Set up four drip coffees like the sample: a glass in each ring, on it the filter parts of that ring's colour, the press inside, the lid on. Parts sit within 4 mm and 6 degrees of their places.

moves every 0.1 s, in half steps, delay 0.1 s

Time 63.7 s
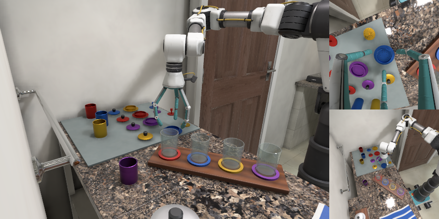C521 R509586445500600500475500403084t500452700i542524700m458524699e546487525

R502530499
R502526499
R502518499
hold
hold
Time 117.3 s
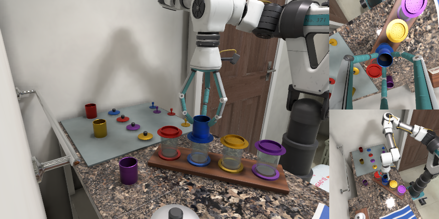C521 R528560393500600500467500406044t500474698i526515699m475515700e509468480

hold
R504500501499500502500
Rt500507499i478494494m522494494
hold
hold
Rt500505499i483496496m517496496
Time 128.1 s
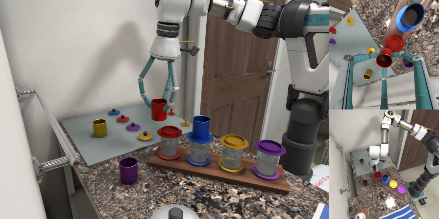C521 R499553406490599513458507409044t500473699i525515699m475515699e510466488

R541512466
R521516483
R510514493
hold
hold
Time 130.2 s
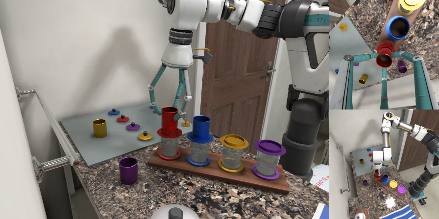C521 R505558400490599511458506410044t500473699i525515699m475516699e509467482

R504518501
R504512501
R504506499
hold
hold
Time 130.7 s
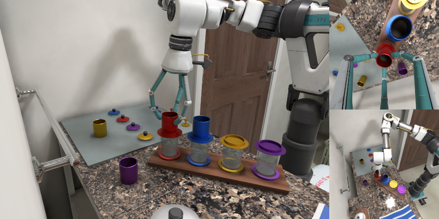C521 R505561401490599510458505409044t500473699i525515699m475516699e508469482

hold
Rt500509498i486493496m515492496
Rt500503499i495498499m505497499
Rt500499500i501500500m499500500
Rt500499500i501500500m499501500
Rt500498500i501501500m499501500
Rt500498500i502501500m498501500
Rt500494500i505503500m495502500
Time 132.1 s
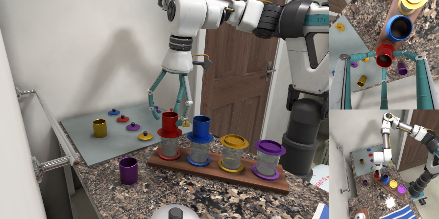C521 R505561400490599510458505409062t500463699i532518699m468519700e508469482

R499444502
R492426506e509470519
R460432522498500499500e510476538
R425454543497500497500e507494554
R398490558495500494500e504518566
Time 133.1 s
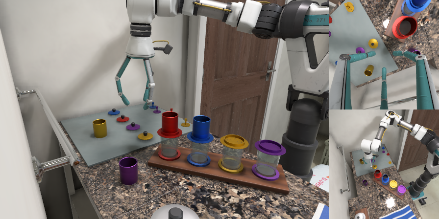C521 R478555415495600506458503409062t500463699i532518699m468519700e510471497

R388554563495500496500
R388554563495500496500
R388554563495500496500
R390552562495500496500e493532488
R402548557
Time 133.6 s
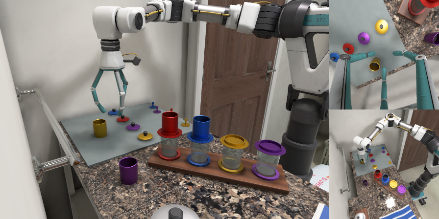C521 R455567428499600502458501409062t500463699i532518699m468519700e510479501

R415540548496500499500
R438528536
R459518526
R480508513
hold
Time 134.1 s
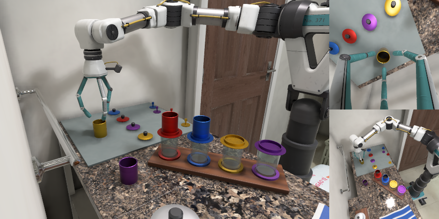C521 R439575437501600500458500409062t500463699i532518699m468519700e508483497

R500498500
hold
hold
R504510499
R505522497502500501500
R505532497
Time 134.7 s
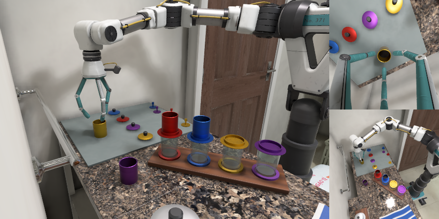C521 R438576437500600500458500409062t500463699i532518699m468519700e508484497

R505534497
R504528499
R504524501
R502516501
R502510501
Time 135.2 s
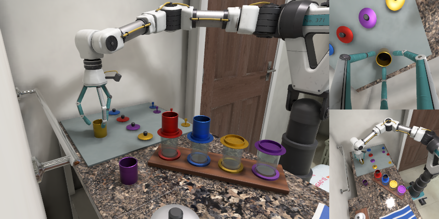C521 R439583437500600500458500409062t500463699i532518699m468519700e508487495

hold
hold
hold
Rt500502500i498499500m503498500
R504496499t500504500i496498500m505497500
hold
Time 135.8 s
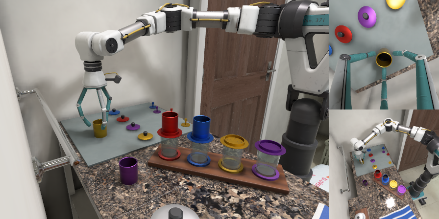C521 R438584437500600500458500409059t500464699i531518699m469518700e507488495

Rt500504500i496498500m505497499
Rt500504500i496498500m505497499
Rt500504500i496498500m504498500
Rt500499500i496498500m499500500
Rt500501500i498498500m502499500
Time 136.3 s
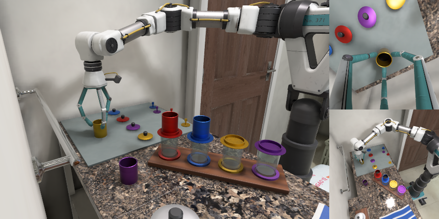C521 R439584437500600500458500409048t500469699i526515699m475515699e507488495

Rt500507499i492495498m509494498
Rt500513497i485491495m516491495
R504496499t500514496i482490494m517490494
R504484499m517490495
R504468499e501488498
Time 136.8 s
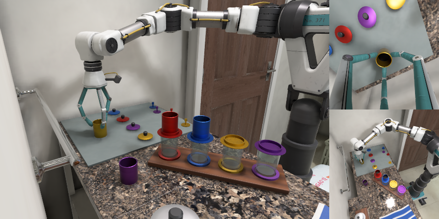C521 R439584437500600500458500409044t500471699i524514699m476514699e507488495

R507438498t500512497e503470503
R511410497
R524386490
R540372484
R562372474
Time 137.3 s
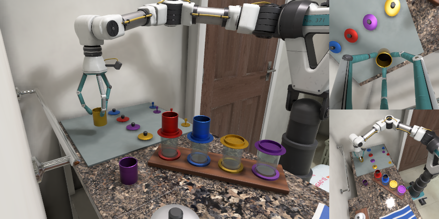C521 R440569436500600500458500409044t500471698i524514699m476515699e508482497

R581384465e514452525
R600404456e514458525
R614424450e513462520
R624446444
R631462442
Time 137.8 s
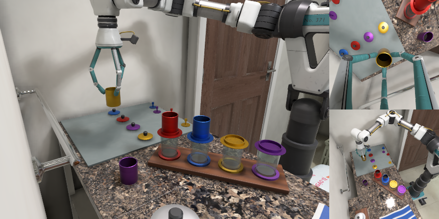C521 R458548428499600500458500409044t500471698i524514699m476515699e511472503

R634472441501498498500
R636476441e503482497
R636478439e503478490
R638480440e501476482
R638480440e499478475
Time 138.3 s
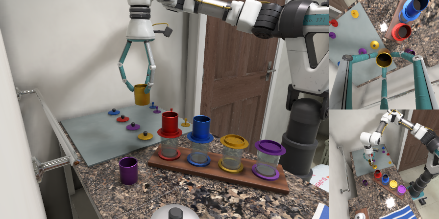C521 R485543416499600501459500409044t500471698i524514699m476515699e512468503

R636480439e499476468
R636478439e499474460
R636478439e499470452
R636480439e501466446
R636482439
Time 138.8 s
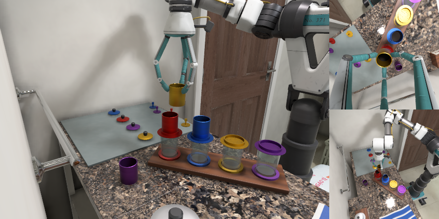C521 R513539403499600501459500409044t500471698i524514699m476515699e512461495

R636488439
R636498441
R631522444
R619544447e504494416
R593568458t500512498i483491495m517489495
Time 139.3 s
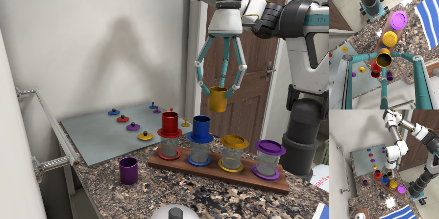C521 R540540391499600501459501409044t500471698i524514699m476515699e513455478

R567578471
R539572486
R521554493
R509534498
R504520499
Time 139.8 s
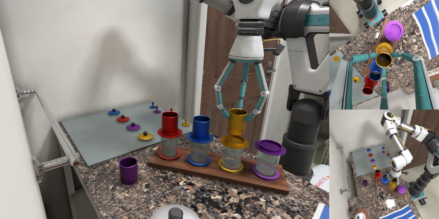C521 R550554386500600501459501409044t500471699i524514699m476514699e512459465

R504510499
hold
R502500501
hold
hold
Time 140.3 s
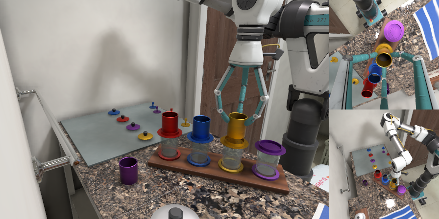C521 R551556386500600501459501409044t500471699i524514699m476514699e512460465

hold
R502508499
R502516499499500502500
R502522499
R502522499
R502520499
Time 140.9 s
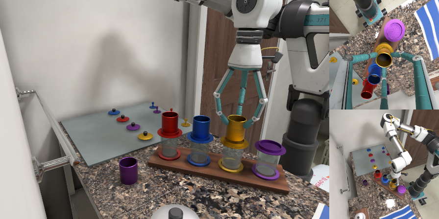C521 R550558386500600501459500409044t500471699i524514699m476514699e511462464

R501514498
hold
hold
hold
hold
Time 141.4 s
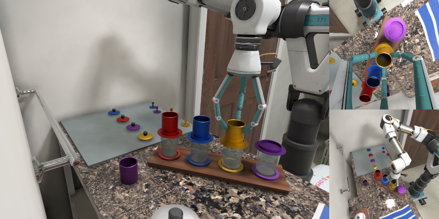C521 R550561385500600500459500409044t500471699i524514699m476514699e511463464

Rt500509498i488493497m513493496
Rt500503499i496498499m505498499
Rt500499500i501500500m499500500
Rt500499500i501501500m499500500
Rt500498500i501501500m498501500
Rt500498500i502501500m498501500
Rt500494500i505503500m495503500
Ri505503500m495503500
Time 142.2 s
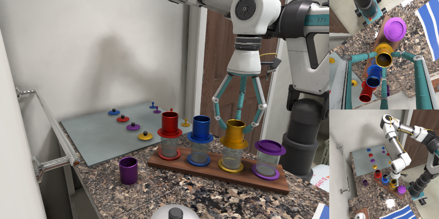C521 R550561385499600500459500409051t500467699i527516699m473516699e511463464

Ri504502500
hold
hold
R504488499e503488505
R501472498
R490448497
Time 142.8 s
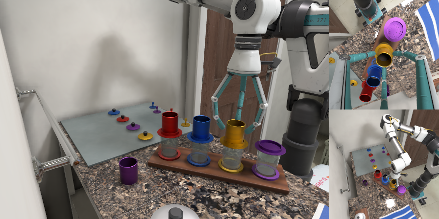C521 R550560385499600500459500409061t500463699i531518699m468519699e511463464

R473434494
R434442489
R399462483
R375486480e491518531
R364502480500500500500e489524522
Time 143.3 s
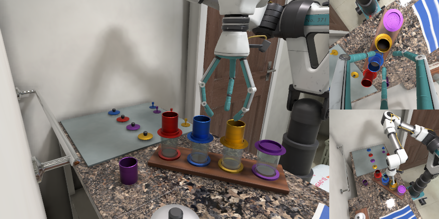C521 R538550383500600500459500409061t500463699i531518699m468519699e512459468

R362512479e490528514
R362516479e491530504
R361520478e492532493
R362524479e492534485
R364530480499500502500e492536477
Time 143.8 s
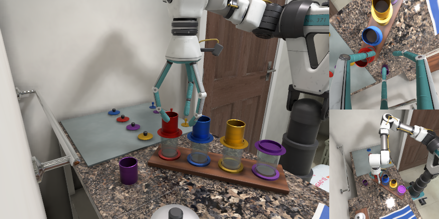C521 R509553379501600500459500409061t500463699i531518699m468519699e510465470

R368540481e492544469
R376556481e494548463
R388572484e495556459
R416584488e495558459
R442586492e497556468
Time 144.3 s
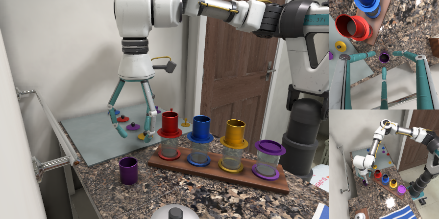C521 R482564375501600500459501409061t500463699i531518699m468519699e508473463

R471570494
R486550498
R498528499
hold
hold
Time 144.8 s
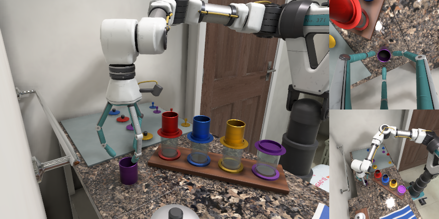C521 R476577375500600500459500409061t500463699i531518699m468519699e508481458

hold
hold
R504508499
R504522499
R504532499
R502534499
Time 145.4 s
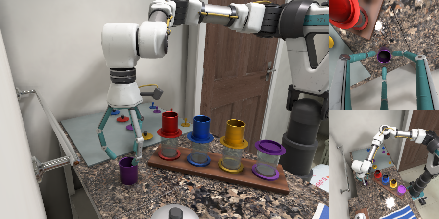C521 R476579375500600500459500409061t500463699i531518699m468519699e508483458

R502530499
R504524501
R504516501
R504512501
hold
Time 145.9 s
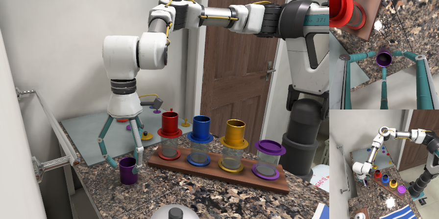C521 R476585375500600500459500409061t500463699i531518699m468519699e508486458

hold
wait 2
Rt500504500i496498500m504498500
hold
Rt500504500i496498500m504497500
Rt500504500i496498500m504497500
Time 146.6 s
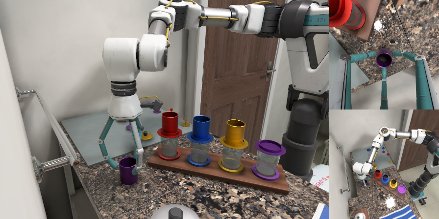C521 R476586375500600500459500409055t500466699i529517699m471517699e508487458

Ri496498500
Rt500504500i497498500m504498500
Rt500499500i501500500m499500500
Rt500504500i494496499m506496499
Rt500509498i487492497m513493497
Rt500514497i482490495m518490495
R502490499
R504478499
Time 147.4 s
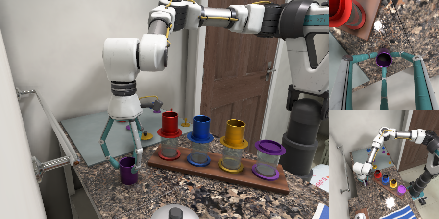C521 R476586375500600500459500409045t500471699i524514699m475514699e508487458

R504454499m517490495e501474502
R508426500
R516398501
R531378501
R549372502e505436524
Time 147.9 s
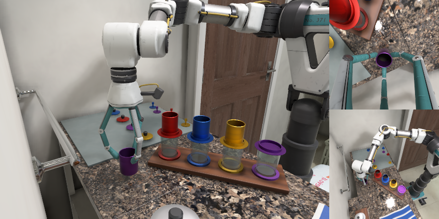C521 R477576375500600500459500409044t500471699i524514699m475514699e508481459

R570376503e509430527
R593390504501500498500
R611408505
R626428505
R636446506e509460519
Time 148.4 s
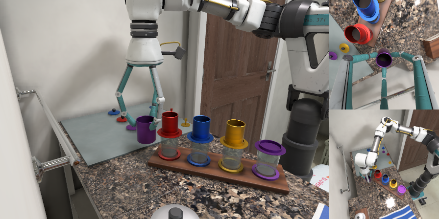C521 R491553375500600499459499409044t500471699i524514699m475514699e509467465

R642458506e511460512
R646466507
R646470507
R646472507
R646472507e515466484
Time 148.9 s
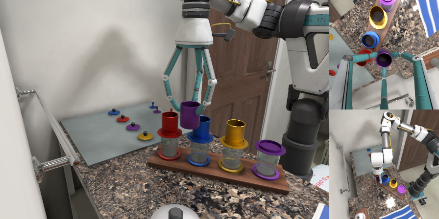C521 R520544376500600500459500409044t500471699i524514699m476514699e512459467

R646472507e519462478
R646476507e521462471
R648484505e521466462
R644504506e522474452
R638526506
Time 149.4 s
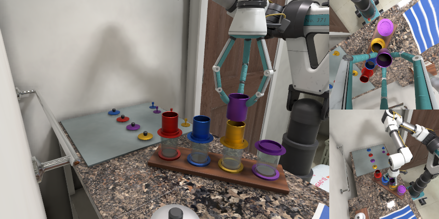C521 R549539377500600500459500409044t500471699i524514699m476514699e516451461

R619552505m516489495
R588572505
R555574503
R529562502
R515542500
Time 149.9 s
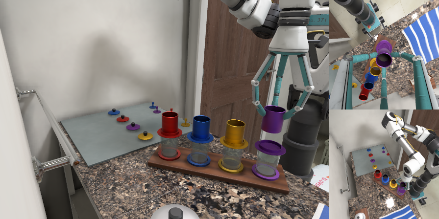C521 R571549378500600500459500409044t500471699i524514699m475514699e519451449

R506528500
R504516499
hold
hold
hold
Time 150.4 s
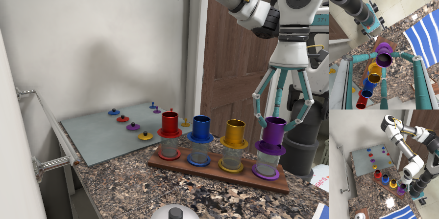C521 R573556378501600500459500409044t500471699i524514699m475514699e518455446

hold
R502508501
R502516501499500502500
R502524501
R502524499
R503520497
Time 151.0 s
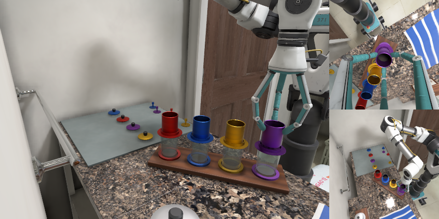C521 R572559378500600500459500409044t500471699i524514699m475514699e518456446

R503514497i485490495m517490495e499504498
hold
hold
hold
hold
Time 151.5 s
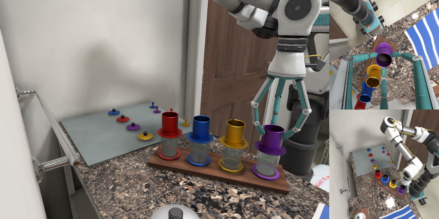C521 R572561378500600500459500409046t500470699i525514699m475514700e518457444

hold
Rt500506499i492495498m509495498
Rt500501500i500500501m500500501
Rt500499500i501500500m499500500
Rt500498500i501501500m499501500
Ri502501499m499501499
Rt500498500m498501500
Rt500494500i506503500m494503500
Rt500495500m495503500
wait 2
R504492499
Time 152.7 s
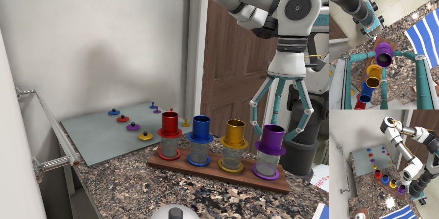C521 R572561378500600500459500409061t500463699i532518699m468518699e518457444

R504482501
R501462504
R496440513
R485432531
R472442552
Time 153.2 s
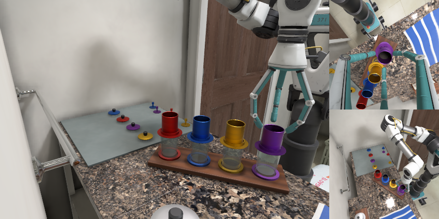C521 R572555379500600499459499409061t500463699i532518699m468518699e518454447

R470464562
R474480553
R484490535
hold
R501496504502500501500
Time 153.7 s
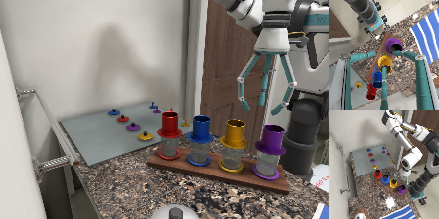C521 R566549389500600499459499409061t500463699i532518699m468518699e516452461

hold
hold
hold
R500498500
B499500500
R496498499e499498510 B498501500
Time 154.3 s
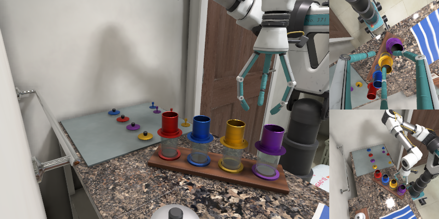C521 R566548390500600500459500409061t500463699i532518699m468518699e516451461

R494498498 B497502500
R492498498 B496503500
R488500497 B494503500
R486500498 B493504500
R482498499 B493505500
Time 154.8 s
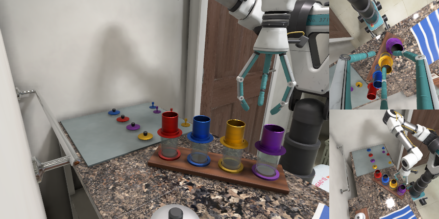C521 R566548390500600500459500409061t500463699i532518699m468518699e518451463

R480498498 B492505500
R476498495 B491505500
R474498497 B490506500
R471498498 B489507500
R468498497 B488507500
